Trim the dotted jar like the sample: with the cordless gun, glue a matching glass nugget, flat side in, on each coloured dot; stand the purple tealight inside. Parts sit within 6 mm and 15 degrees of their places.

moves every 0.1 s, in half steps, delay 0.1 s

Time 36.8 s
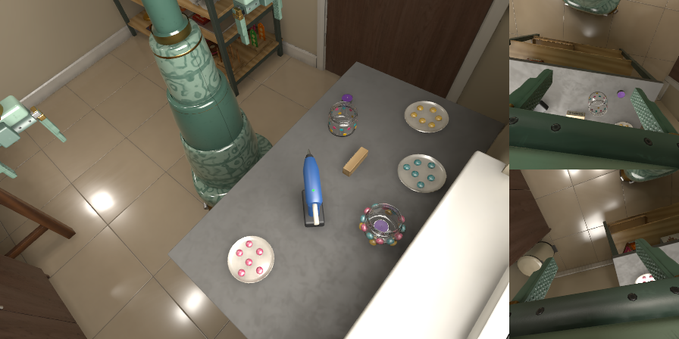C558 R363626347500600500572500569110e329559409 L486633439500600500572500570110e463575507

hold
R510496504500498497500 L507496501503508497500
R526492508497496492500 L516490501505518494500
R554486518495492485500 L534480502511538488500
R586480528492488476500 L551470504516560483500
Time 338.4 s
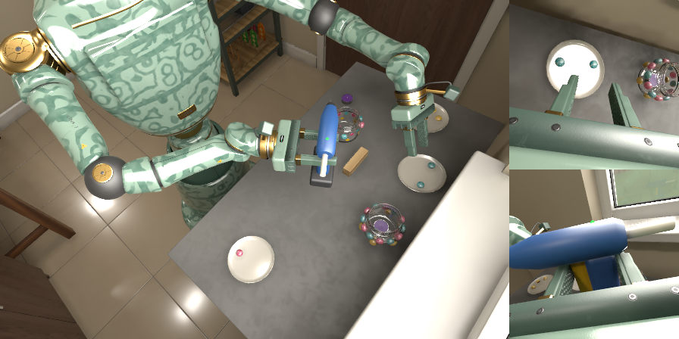C558 R523648350598500480480500402051e403634335 L579682365522580445424479439043e527642457

L521536441494524459500
L512534465497514476500
L505528482499506487500
L500516493499502494500
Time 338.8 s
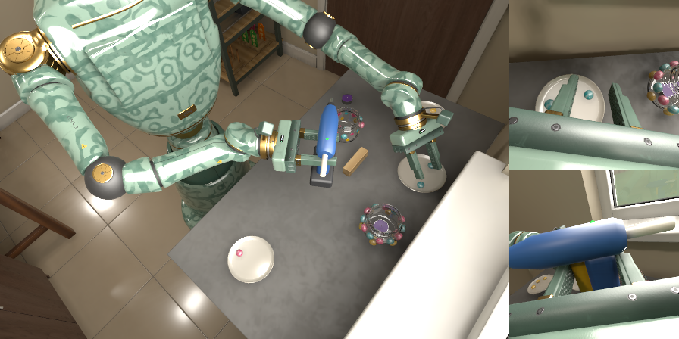C558 R523648350598500480480500402051e403634335 L583689353533571438412499453043e523645447

hold
hold
hold
L499508502500504500480
L499518502500510500500
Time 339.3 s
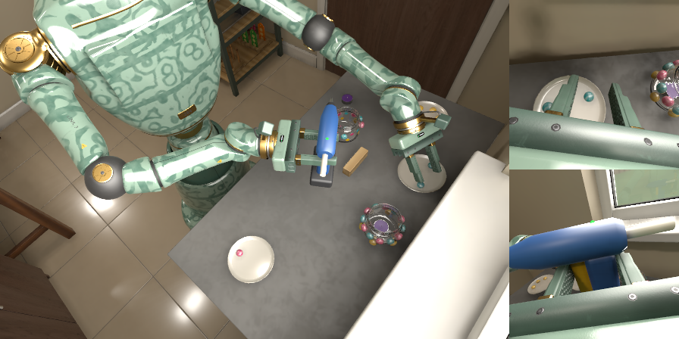C558 R523648350598500481481500402051e403634335 L583690353533570437412500453043e522646446

L500530500500518500500
L500538500500524500500
L499538502500520500500
L496534502500510500500
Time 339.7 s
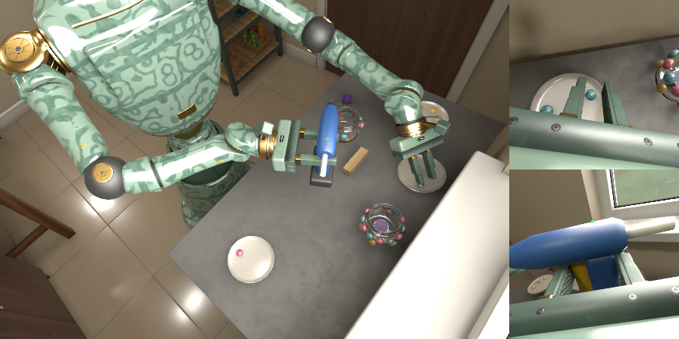C558 R523648350598500480480500402051e403634335 L583696353525570434407500464023e522645442

L499522502501504498500
L500514500
L500506500
hold
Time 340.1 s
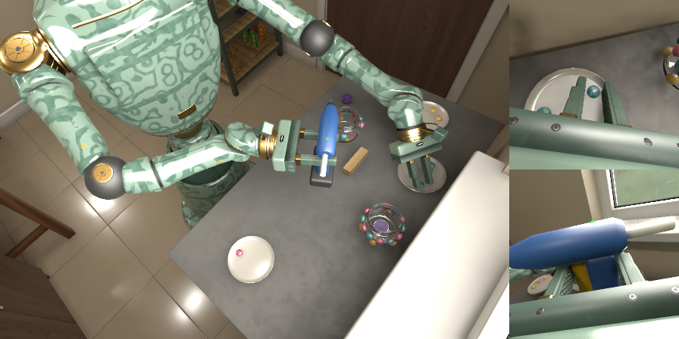C558 R523648350598500480480500402051e403634335 L583702353522571433405500469023e520645439

hold
hold
L499498502500500500491
hold
hold
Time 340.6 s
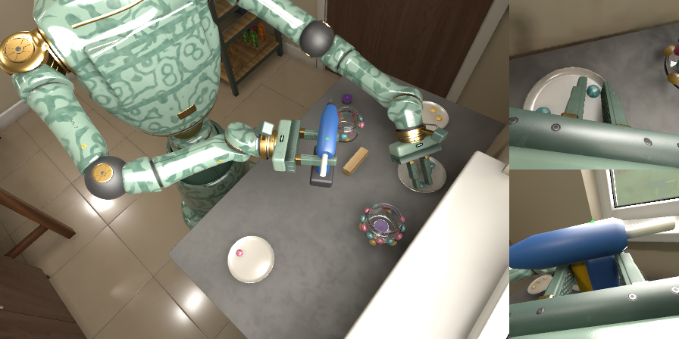C558 R523648350598500481481500402051e403634335 L583702353522571433405500469017e520645438

hold
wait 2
L499490502
L499476502499500502500
L495452504503494507500
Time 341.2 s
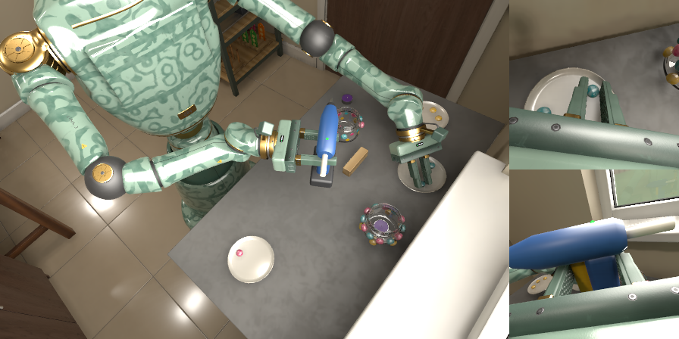C558 R523648350598500481481500402051e403634335 L583701353522571433405500469018e521645439

L490430508504486515500
L481414516508472527500e524480536
L470408526512458540500
L455416537517444553500
